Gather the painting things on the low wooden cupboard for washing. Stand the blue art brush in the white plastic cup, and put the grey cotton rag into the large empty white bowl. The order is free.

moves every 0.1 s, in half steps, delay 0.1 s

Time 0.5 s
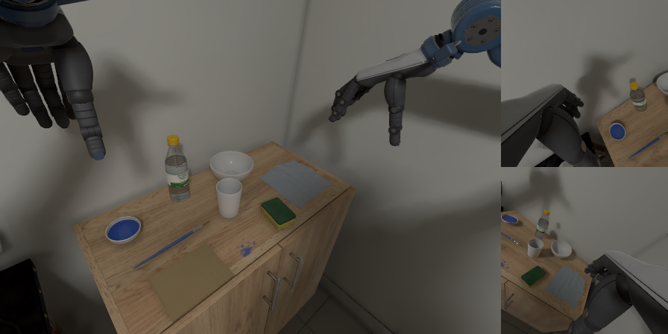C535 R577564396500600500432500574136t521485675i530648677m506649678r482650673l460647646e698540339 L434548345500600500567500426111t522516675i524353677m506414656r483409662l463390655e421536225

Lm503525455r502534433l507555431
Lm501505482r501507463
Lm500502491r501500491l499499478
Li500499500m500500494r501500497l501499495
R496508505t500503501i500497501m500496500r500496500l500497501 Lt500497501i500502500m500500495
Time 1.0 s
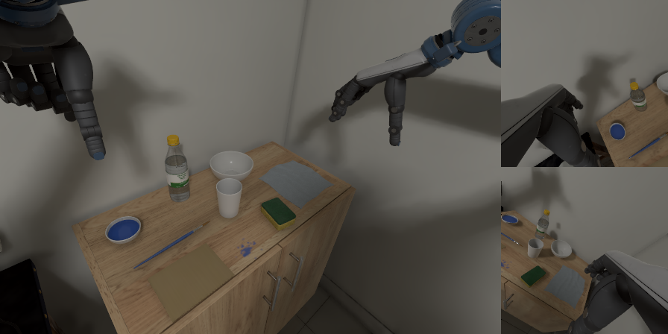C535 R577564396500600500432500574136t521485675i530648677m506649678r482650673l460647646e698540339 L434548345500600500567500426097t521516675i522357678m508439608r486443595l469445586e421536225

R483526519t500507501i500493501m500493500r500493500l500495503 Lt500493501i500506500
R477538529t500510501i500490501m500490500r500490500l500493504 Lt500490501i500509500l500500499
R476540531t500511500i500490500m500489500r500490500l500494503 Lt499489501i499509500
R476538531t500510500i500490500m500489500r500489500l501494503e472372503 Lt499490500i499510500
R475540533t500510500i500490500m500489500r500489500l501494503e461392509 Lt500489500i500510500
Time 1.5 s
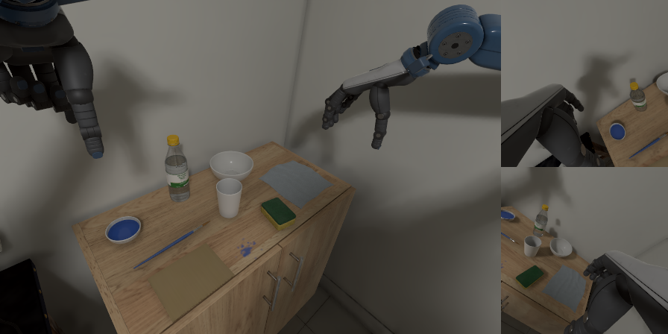C535 R572573403502600499432502573115t521498676i530635678m506635678r482636673l460638650e696511339 L434548345500600500567500426078t521502677i521369678m509438606r486443594l470445585e421536225

R473546538t500510500i500490500m500489500r500489500l500495502e443394517 Lt500489500i500511500
R466554544t500511500i500489500m500489500r500489500l500493503e422394525 Lt500489500i500510500
R459562550t500511500i500489500m500489500r500489500l500493503e396394534 Lt500489500i500505500
R455568554t500507500i500498500m500499500r500495500l500491502e377404538 L499498497t500501500i500501500
R454572556t500499500i500501500m500499500r500499500e362422543 Lt501493500i501509500m500500498r500499499l501500499
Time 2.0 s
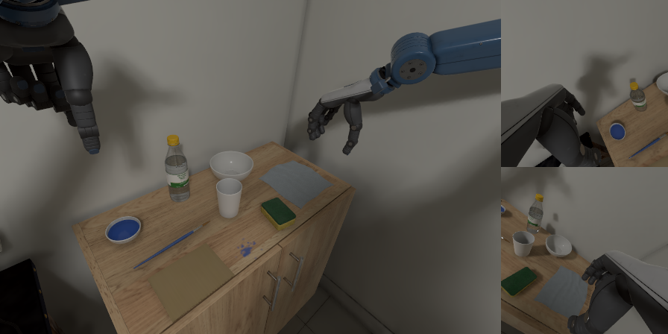C535 R563588415501600498432502573084t521514677i530619678m506620678r482619673l461627655e674484345 L434548345500600500567500426056t521487677i521381678m509438606r486443594l470445585e421535225

R457576555t500501500i500499500m500498500r500499500l500494500e373464547 Lt500500499i500502500m501500500r500499500l501500500
R459578554506502502500t500503500i500498500m500498500r500498500 Lt500497500m500500501
R464588548t501516499i500492499m500496499 Lt500499500m500500501r500500501
R470594539t500501500i500499500m500498500
R480600526t500498500i500499500
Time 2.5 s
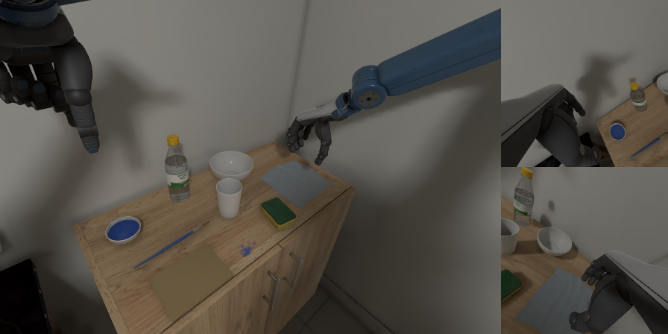C535 R553610428502600499433502574073t522522676i530616678m506617677r482618673l461621655e649484357 L434548345500600500567500426053t522485677i521383678m509438606r486443594l470445585e421535226

R487594516
R496578505
R499554502
R501526498
hold
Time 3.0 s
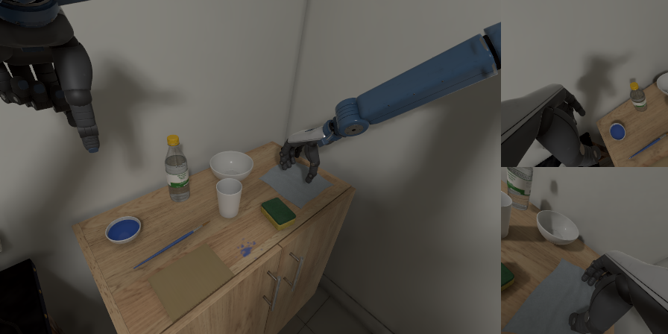C535 R551628431501600500433501574080t522516676i530617678m506617678r482618673l461621655e644495362 L434548345500600500567500426053t522485677i521383678m509438606r486443594l470445585e421535225

hold
hold
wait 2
L500498496
R501496494 L501496494
hold
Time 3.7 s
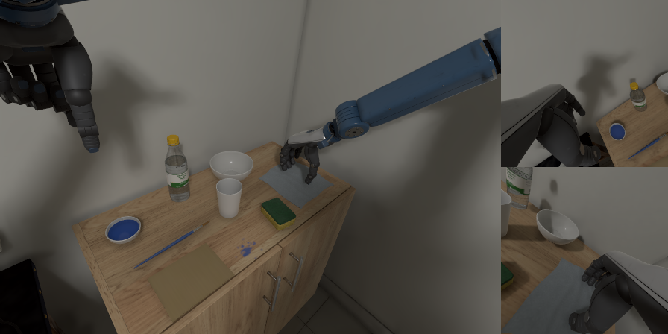C535 R551628431500600500433500574080t522516676i530617678m506617678r482618673l461621655e645496362 L434548345500600500567500426053t522485677i521383678m509438606r486443594l470445585e421535225

R501496494
L500496496
hold
Rt500501500m500499500r500499500l500499500
R499500497t500504500i500496500m500496500r500496500l500495500
R499502497t500505500i500492500m500495500r500495500l500495500
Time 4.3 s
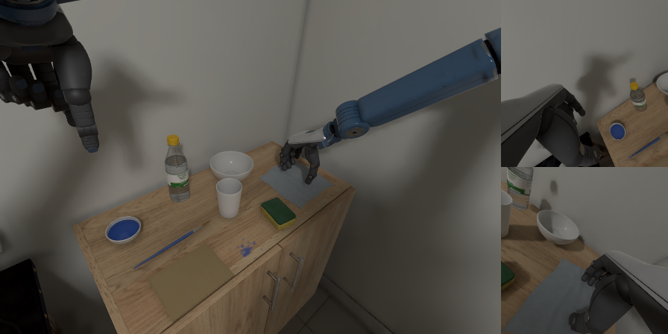C535 R551628430500600500433500574078t522517676i530616678m506616678r482617673l461619655e645496362 L434548344500600500567500426053t522485677i521383678m509438606r486443594l470445585e421535225

R499506497499500502500t500505500i500495500m500495500r500495500l500495500
R499508497t500504500i500495500m500495500r500495500l500495500
R499510497500500500500t500504500i500496500m500495500r500495500l500495500
R499508497t500504500r500496500l500497500
R500508496t500501500i500499500m500499500
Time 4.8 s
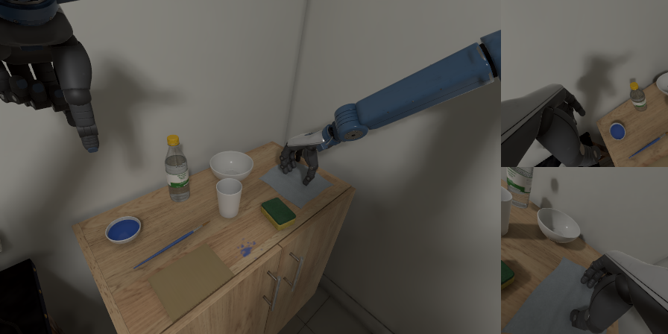C535 R550631431500600500433500574063t522524676i530608678m506608678r482609673l461611655e644498363 L434548345500600500567500426053t522485677i521383678m509438606r486443594l470445585e421535225

R502508496t500506500i500496500m500498500
R502510496t499501500i500499500m500499500
R502508496i500501500m499500500
R502496496i500502500m500501500
hold
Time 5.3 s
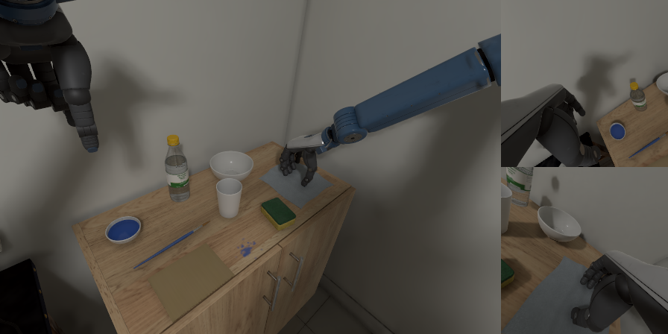C535 R551632430500600500433500574059t521526676i530607678m505607678r482608673l461611655e645500364 L434547344500600500567500426053t522485677i521383678m509438606r486443594l470445585e421535225

Rt500499500
R500498496
hold
hold
Rt500502500i500497500m500498500r500497500l500497500
R500498496t500505500i500495500m500495500r500495500l500495500
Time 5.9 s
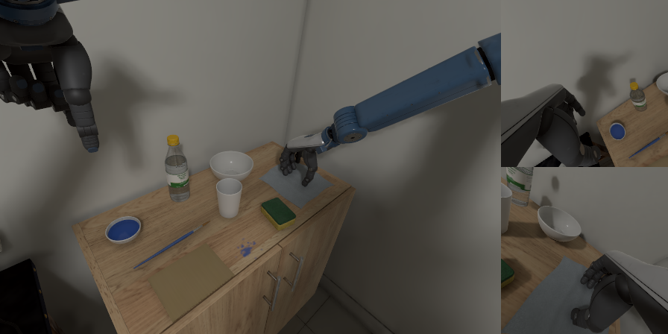C535 R551632431500600500433500574060t521526676i530607678m506607678r482608673l461610655e645499364 L434548344500600500567500426053t522485677i521383678m509438606r486443594l470445585e421535225

R500500496i500495500r500495500l500495500
R502502496t500504500i500495500m500495500r500495500l500495500
R502502496t500504500i500495500m500495500r500495500l500495500
Ri500495500m500495500r500495500l500495500
Rt500504500i500495500m500495500r500495500l500495500
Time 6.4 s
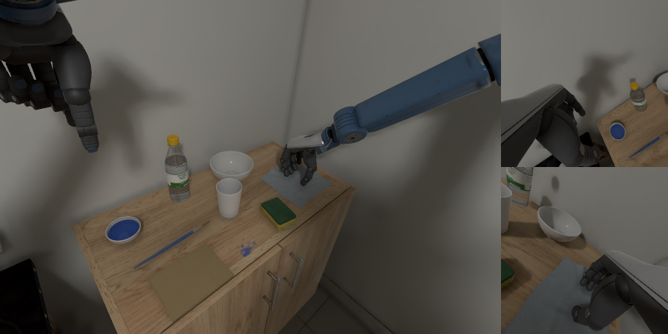C535 R550632431499600500433500574046t521532677i530600678m506599678r483599673l461602655e645500364 L434548344500600500567500426053t522485677i521383678m509438606r486443594l470445585e421535225

Rt500504500i500495500m500495500r500495500l500495500
R502500496t500505500i500495500m500495500r500495500l500495500
Rt500505500i500494500m500495500r500495500l500495500
Rt500505500i500494500m500495500r500495500l500495500
Rt500505500i500494500m500495500r500495500l500495500
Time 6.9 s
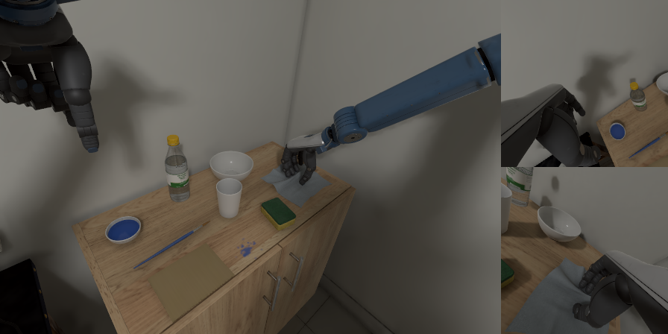C535 R550632431500600500433500574033t521537677i530592678m506591678r483591673l460594655e645499364 L434548344500600500567500426053t522485677i521383678m509438606r486443594l470445585e421535225

Rt500505500i500494500m500495500r500495500l500495500
Rt500505500i500494500m500495500r500495500l501495500
Rt500505500i500494500m500495500r500495500l501495500
Rt500505500i500494500m500495500r500495500l500495500
Rt500506500i500494500m500495500r500495500l500495500
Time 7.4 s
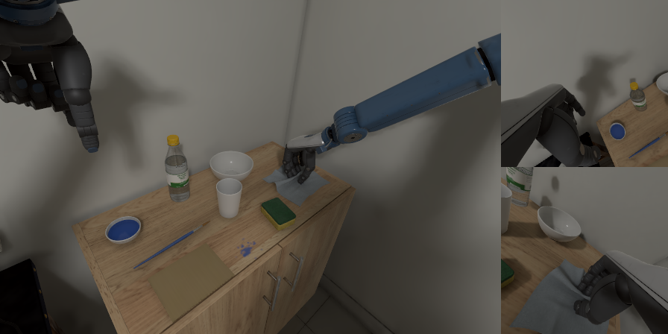C535 R550632431500600500433500574018t522544677i530584678m506584678r483584673l461586655e645499364 L434548344500600500567500426053t522485677i521383678m509438606r486443594l470445585e421535225

Rt500506500i500494500m500495500r500495500l500495500
Rt500506500i500494500m500495500r500495500l500495500
Rt500506500i500493500m500495500r500495500l500495500
Rt500506500i500493500m500495500r500495500l500495500
Rt500506500i500493499m500495500r500495500l500495500
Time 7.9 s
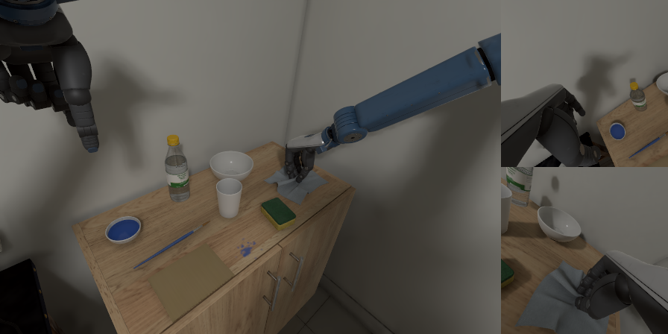C535 R550632431500600500433500574001t522553677i530575679m506576678r483576673l461579655e645499364 L434548344500600500567500426053t522485677i521383678m509438606r486443594l470445585e421535225

Rt500506500i500494499m500495500r500495500l500495500
Rt500507500m500495500r500495500l500496500
Rt500506498i500494498m500499499
Rt500512496i499491497m500497498
R502500496t501516495i499489497m500496498
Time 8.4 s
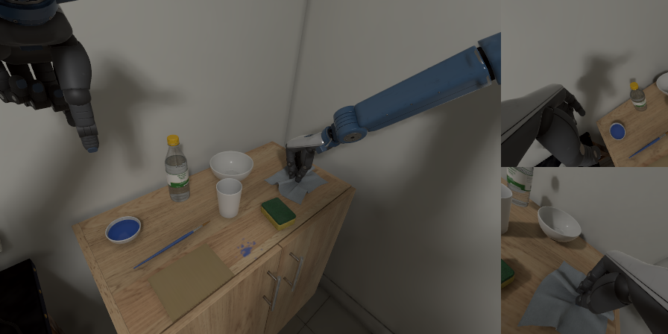C535 R550632431500600500433500574000t521554678i530573679m506571678r482570673l460573655e644499364 L434548344500600500567500426053t522485677i521383678m509438606r486443594l470445585e421535225

Rt501518495
hold
hold
hold
R502476496
R502454496
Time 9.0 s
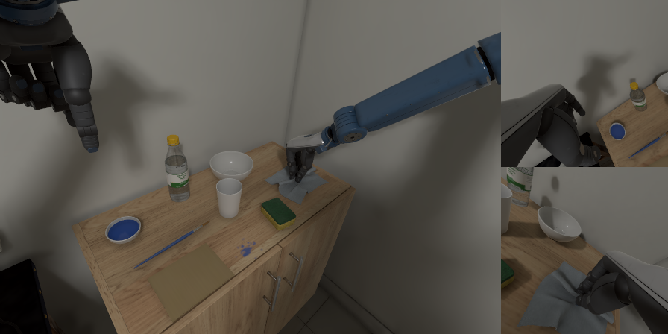C535 R551631430500600500433500574000t521554678i531573679m506570678r483570673l461573655e644498363 L434548345500600500567500426053t522485677i521383678m509438606r486443594l470445585e421535225

R500426496
R501412494
R498398495
R493396497
R482398497
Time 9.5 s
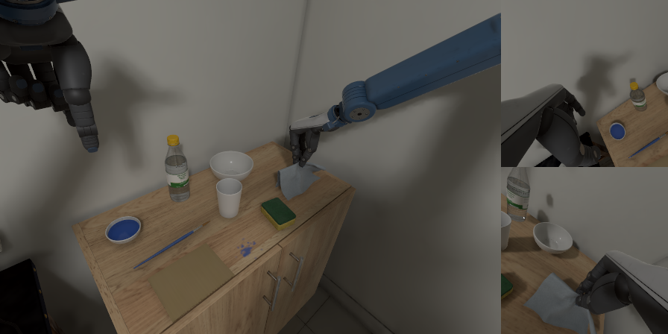C535 R550610431499600501433499574000t521554678i531573679m506570678r483569673l461573655e647484357 L434547344500600500567500426053t522485677i521383678m509438606r486443594l470445585e421535225

R470404494
R455414494
R444426493
R447446497
R458464497
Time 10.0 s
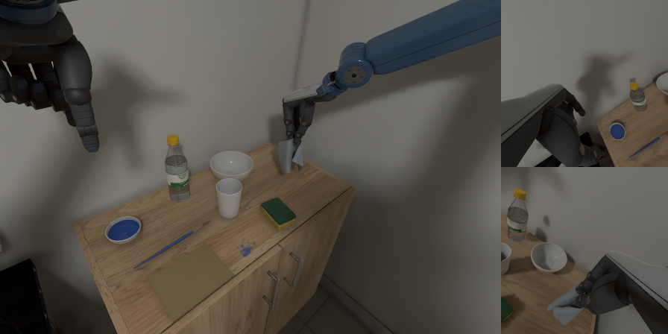C535 R540590430500600500433500574000t521554678i531573679m506570678r483569673l461573655e644476354 L434548344500600500567500426053t522485677i521383678m509438606r486443594l470445585e421535225

R477480497
R493490497
hold
hold
hold
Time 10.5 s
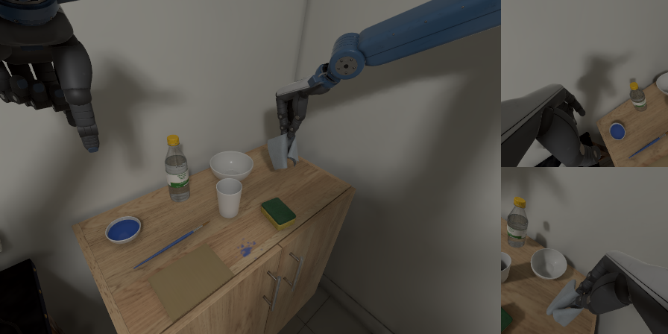C535 R537588430500600500433500574000t521554678i531573679m506570678r483569673l461573655e642476355 L434547345500600500567500426053t522485677i521383678m509438606r486443594l470445585e421535225

hold
hold
hold
hold
hold
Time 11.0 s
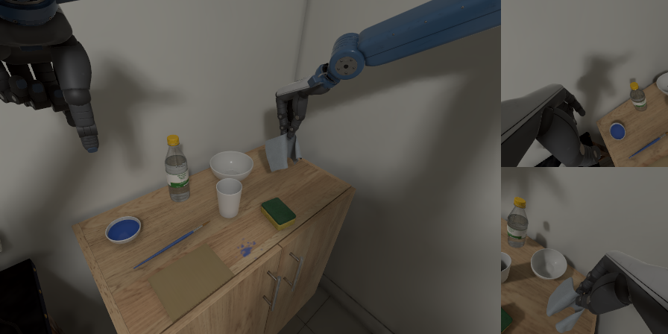C535 R537588430500600500433500574000t521554678i531573679m506570678r483569673l461573655e642476355 L434548344500600500567500426053t522485677i521383678m509438606r486443594l470445585e421535225

R500496496
hold
hold
R473496497
R444494500
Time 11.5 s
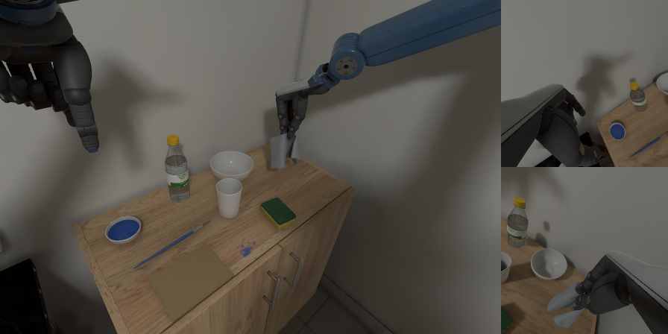C535 R535588430500600500433500574000t521554678i531573679m506570678r483569673l461573655e640476355 L434548344500600500567500426053t522485677i521383678m509438606r486443594l470445585e421535225

R413490499
R400490500e416522523
R393488500e412528523
R394490502e416536523
R394492502e412540521
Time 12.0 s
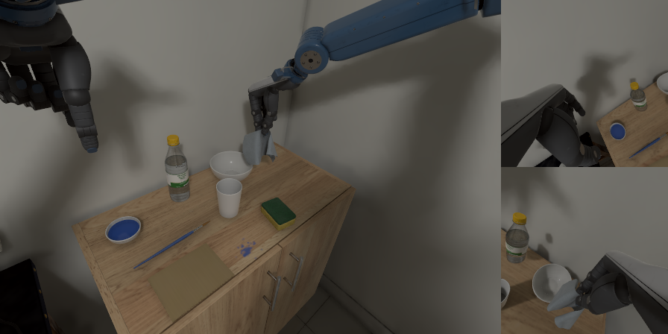C535 R511586431501600499433501574000t521554678i531573679m506570678r483569673l461573655e621479359 L434548345500600500567500426053t522485677i521383678m509438606r486443594l470445585e421535225

R399502502e410540516
R413530499
R433562499503500503500
R466590498
R489600500e456558516
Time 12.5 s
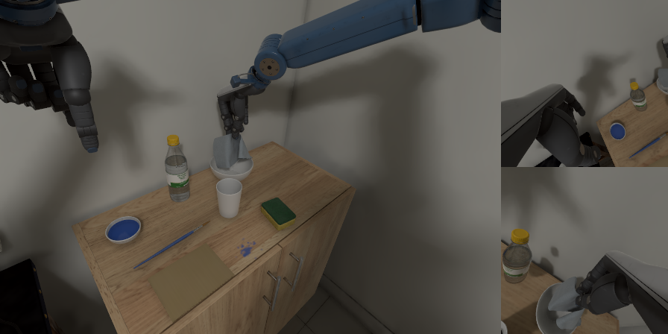C535 R491597432501600499433501574000t521554678i531573679m506570678r483569673l461573655e602489362 L434548344500600500567500426053t522485677i521383678m509438606r486443594l470445585e421535225

R502602494e471562518
R503578488e481552514
R503540488e488532508
R502506494
hold
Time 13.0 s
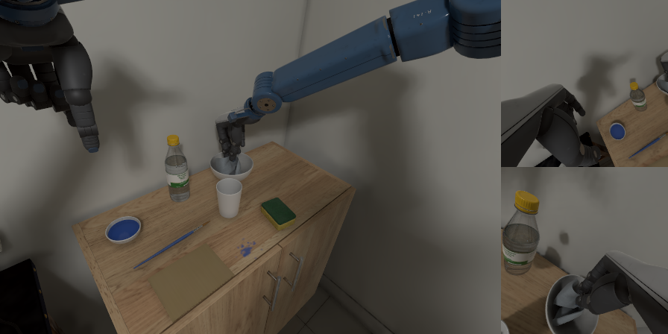C535 R491613431500600500433500574000t521554678i531573679m506570678r483569673l461573655e599496365 L434548345500600500567500426053t522485677i521383678m509438606r486443594l470445585e421535225

hold
hold
hold
hold
hold
Rt501515495i499493498m500499499r500502500l500502500
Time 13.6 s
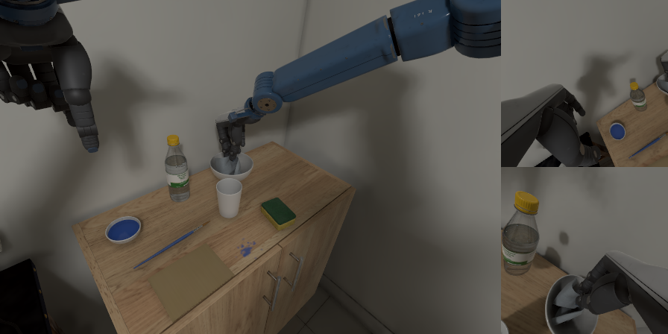C535 R491613431499600500433500574000t521554678i531573679m506570678r483569673l461573655e599496365 L434548345500600500567500426053t522485677i521383678m509438606r486443594l470445585e421535225

Rt500504497i499504500m500508500r499510500l499508501
Rt500493498i499513500m500517501r500516500l500517501
Rt500488499i499511499m500514500l500514500
Rt501487500i500517498m500513500r501510499l501507499
Rt500493500i500510499r500507500l501506499
Rt500498500
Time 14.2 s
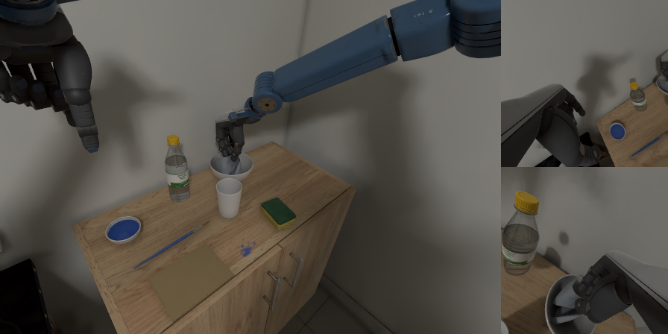C535 R491613431499600500433500574023t521543677i530587678m506587677r483587672l461588655e599496365 L434548345500600500567500426053t522485677i521383678m509438606r486443594l470445585e421535225

hold
Rl500502500
Rr500501500
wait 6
R501470494t500496500i500504500m500504500r500504500l500504500 L509522500t500496500i500503500
R501444494t500493500i500507500m500508500r500507500l500508500 L519548502t500494497i500507494
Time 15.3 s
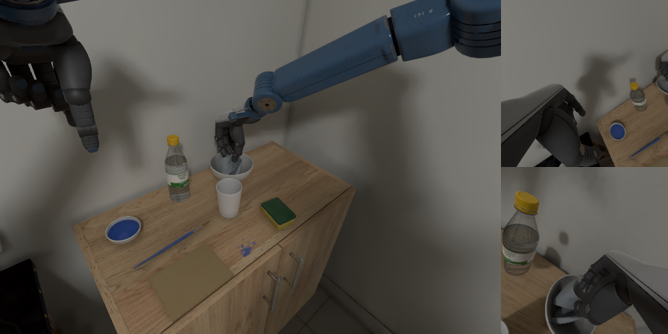C535 R491613431499600500433500574027t521542677i530590678m506590678r482591673l461594655e600495364 L434548345500600500567500426053t522484677i521383678m509438606r486443594l470445585e421536225

R500414496t500490500i500510500m500511500r500510500l500510500 L528576506500498500500t500491491i500510487
R504404495t500489500i500511500m500511500r500511500l500511500 L533588505t500489483i501510482
R511392496t500489500i500511500m500511500r500511500l500511500 L535600509500498500500t501492484i502509484e510554507
R523392492t500489500i500511500m500511500r500511500l500511500 L537602510500498500500t500497492i502509491
R544400489t500488500i500511500m500511500r500511500l500509500 L537602510t501497493i501505496
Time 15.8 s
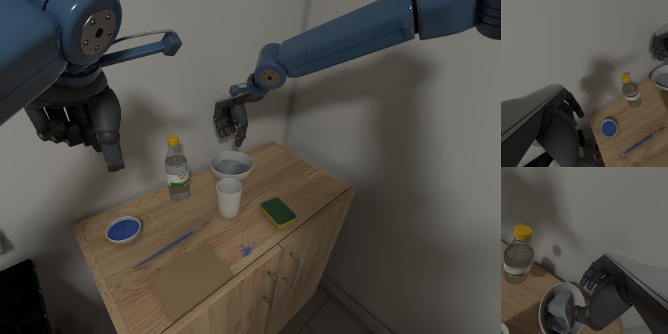C535 R492591431499600501433499574057t521528677i530606678m506606678r482607673l461610655e609485362 L441569347500600500568500427030t523470660i523399658m509438606r486443594l470445585e423548226

R565412487t500490500i500509500m500509500r500510500l500507500 L540602509500498500500t501495496i501503500
R583428486i500506500r500506500l500506500 L538602508503498499500t501492496i500504500
R594442484 L537602510503498499500t499500502i500502500e519556506
R599454482 L534604508t500496499i501507497m500500497r500500497l500499498e519552506
R599456482 L531604509500498500500t500502499i500502500m500499500r499500500l500499500e523552508
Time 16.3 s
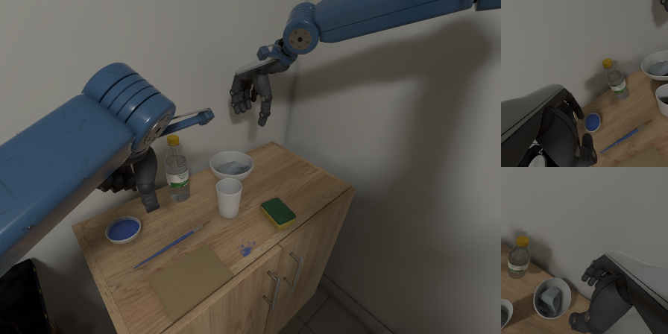C535 R511572428498600501433498574079t521516677i530617678m506617678r482618673l461621655e632478358 L451596350500600500570500428022t523465656i524405656m509438605r486443594l470445585e427562228

R601458483 L526606505t501499498m500500501l500500501e523556503
R601456483 L521606502502498501500t501498500m500500502r500500502l500501501e522554501
R599460482 L513604501t501494499i501504499m500500499r500500499l500500499e519554495
R594460484 L507598499t501489497i501509496m500500496r500500496l501500496e520552493
R578468486 L503580499t500499500i500499500m500500501r500500501l501500500e516540494
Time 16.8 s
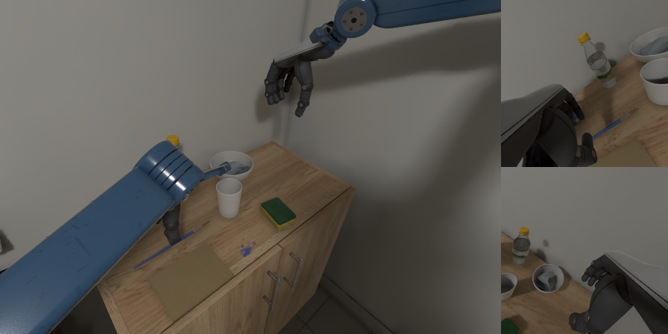C535 R536562424498600501433498574079t521516677i530617678m506617678r482618673l461621655e659481351 L456623352500600500571500429016t524461654i525409656m509438604r486443593l469444584e432576227

R558476488 L502558496t500501501m500500502r500500502
R530488491 L499530497t500504502l500500502
R511494496 L499510497
hold
hold
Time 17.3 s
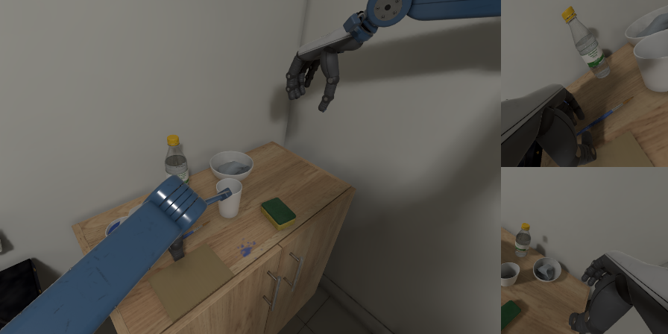C535 R546558423499600501433499574079t521516677i530617678m506617678r482618673l461621655e666483349 L456634352500600500571500429016t524460655i524407656m509438605r486443594l470445585e433580226

hold
R502496496
hold
R502496496 L499496497
hold
R502496496
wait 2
L499500497
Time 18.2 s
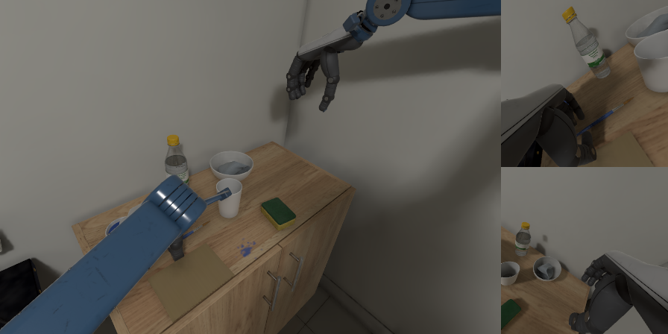C535 R546558423499600500433499574079t521516677i530617678m506617678r482618673l461621655e666483349 L456633352500600500571500429017t524460655i524407656m509438605r486443594l470445585e433579226

L497502497
L494506498
L493508497
L494508498
L497508497
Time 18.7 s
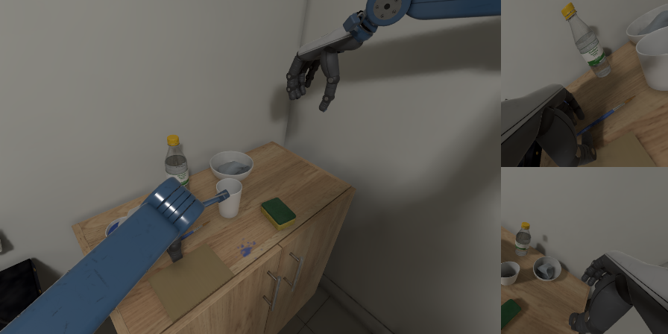C535 R546558423499600500433499574079t521516677i530617678m506617678r482618673l461621655e666483349 L455635352500600500571500429017t524460655i524407656m509438605r486443594l470445585e433580225

L501510498
L501510498
L501510498
L499508497
L499496497
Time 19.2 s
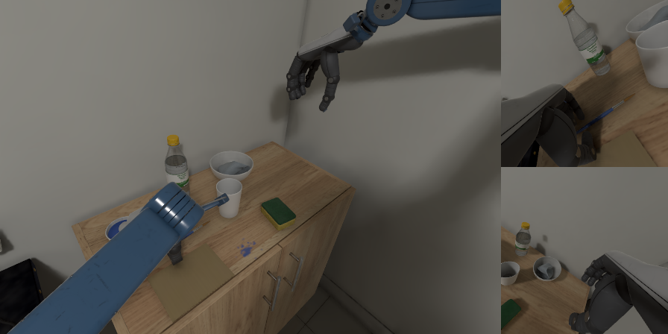C535 R546558423499600500433499574079t521516677i530617678m506617678r482618673l461621655e666483349 L455638352500600501571501429016t524460655i525407656m509438605r486443594l470445585e434581225

hold
hold
hold
L502498496
hold
Lt500495500i500501500
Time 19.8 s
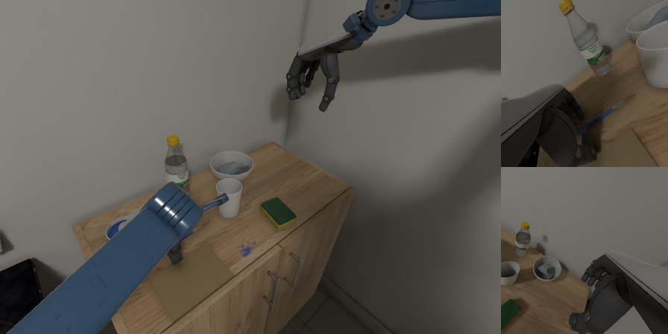C535 R546558423499600500433499574079t521516677i530617678m506617678r482618673l461621655e666483349 L455637352500600500571500429017t524460655i524406656m509438605r486443594l470445585e434581225

Lt500492500i500505500
hold
Lt500497500
Li500505500
hold
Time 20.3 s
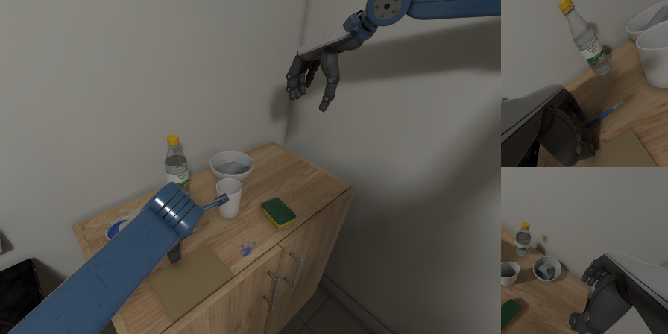C535 R546558423499600500433499574079t521516677i530617678m506617678r482618673l461621655e666483349 L455637352500600500571500429007t524453655i525411656m509438605r486443594l470445585e434581225

Lt500499500i500505500
Lt500497500i501505500
hold
Lt500496500i500505501
Lt500496500i500505501
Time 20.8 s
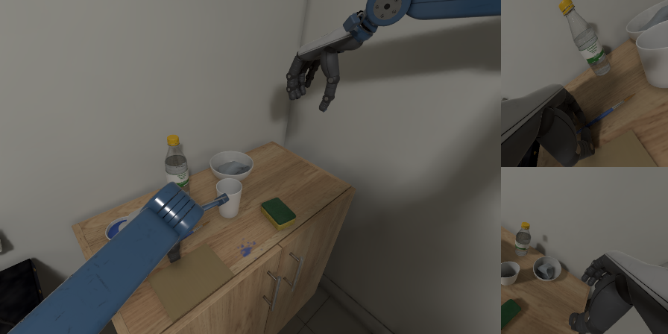C535 R546558423499600500433499574079t521516677i530617678m506617678r482618673l461621655e666483349 L455637352500600500571500429002t524451655i526418656m509438605r486443594l470445585e434581225

Li500505500
Lt500496500i501505500
Lt500496500i501505500
Lt500496500
Lt500500499i500501499
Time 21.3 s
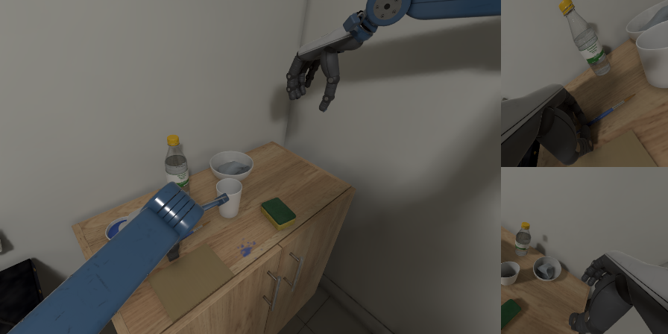C535 R546558423499600500433499574079t521516677i530617678m506617678r482618673l461621655e666483349 L455637352500600500571500429000t524446655i527424657m509438605r486443594l470445585e434581225

Lt500498498i500502498m500500498r500500498l501500498
Lt500497497i500503497m500501495r500500496l501500496
Lt501496498r500500496
Lm500500495r500500496l501499496
L501500498m500500495r500500496l501499496
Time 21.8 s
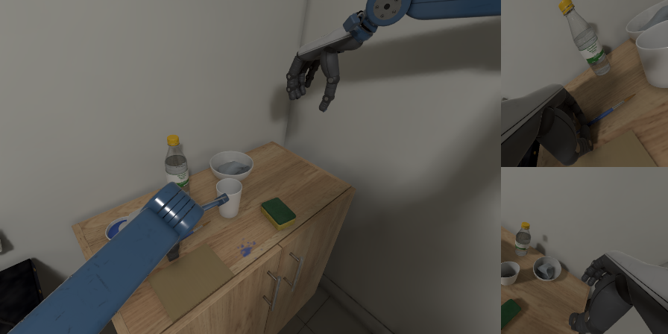C535 R546558423499600500433499574079t521516677i530617678m506617678r482618673l461621655e666483349 L455637352500600500571500429000t524446654i526424656m509439601r486443590l470444581e434581225

Lr500500496
Lm500500496r500499496l500499497
L499500497m500500496r500499496l500499497
hold
Li501503499m500499497r499499498l500499498
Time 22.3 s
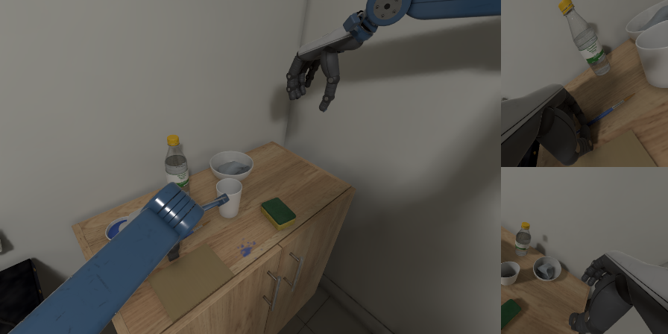C535 R546558423499600500433499574079t521516677i530617678m506617678r482618673l461621655e666483349 L455638352500600500571500429000t524446654i526424656m509439594r486443584l470442576e434582225

hold
Lm500498499r499498498
hold
hold
L501490498
L501484498
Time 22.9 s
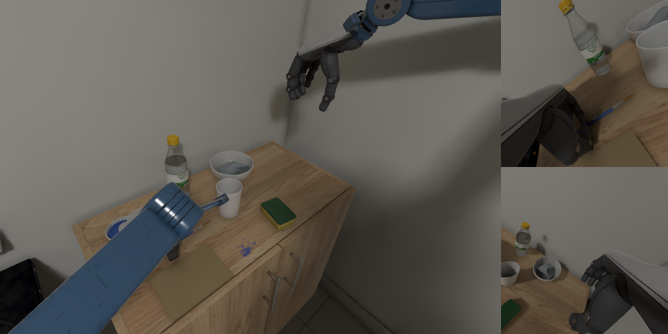C535 R546558423499600500433499574079t521516677i530617678m506617678r482618673l461621655e666483349 L455638352500600500571500429000t525446654i527424656m509437592r485441582l469442574e434581225

L501472498
L499464497
L498444504498506506500
L497428512497512512500
L498408519495518517500e495438537
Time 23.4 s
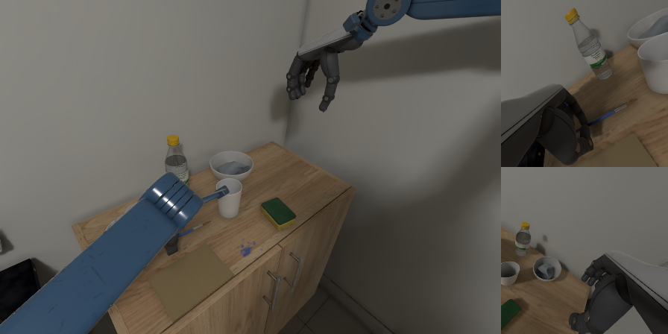C535 R546558423499600500433499574079t521516677i530617678m506617678r482618673l461621655e666483349 L455629353497600500569501427000t525445654i527424656m509437592r485441582l469442574e432576227

L498398521493520521500e496430540
L497390523494522524500e498426540
L499394522494522524500e501432538
L503394523494522524500e505430539
L510396528493524525500e510428542
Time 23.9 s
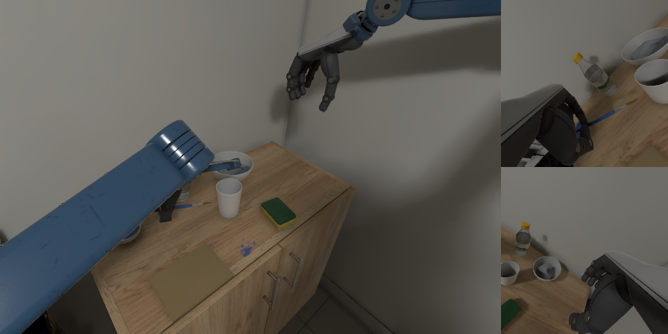C535 R546558423500600500433499574079t521516677i530617678m506617678r482618673l461621655e666483349 L453603359478597497553509416000t525445654i527424656m509437592r485441582l469442574e431558236

L516404538494528530500e519430547
L526416546492532534500e526432551
L535432550491536535500
L541442552492536538500
L548458551492536538500
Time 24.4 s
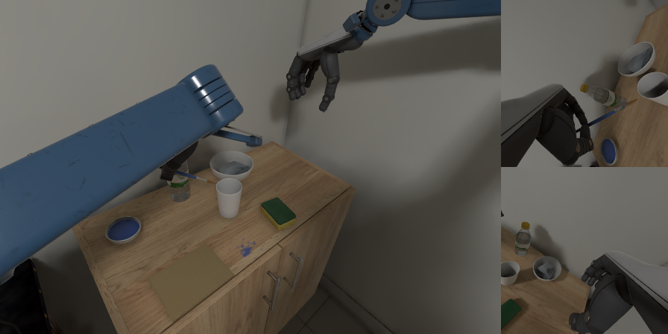C535 R546558423500600500433499574079t521516677i530617678m506617678r482618673l461621655e666483349 L458582370451587499525513404000t525445654i527424656m509437592r485441582l469442574e437541247

L552468551493536536500
L557478549493538536500e539466541
L562482549495538537500
L565490546493536536500
L565496541494534534500
